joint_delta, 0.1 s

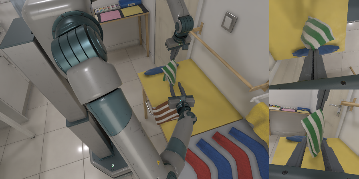R joints 14 45 -53 98 140 -30 -109, 479 -76 939, 27 95 -17, 96 -27 1, 40. L joints 96 12 -123 103 88 -73 0, 531 80 1017, 0 27 -96, -100 2 0, 2. Torso joints 906. Base. Camera 132 -585 1641, 12 63 -77, 95 -30 -9

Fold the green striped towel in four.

L492574522541472569481502 B500500500
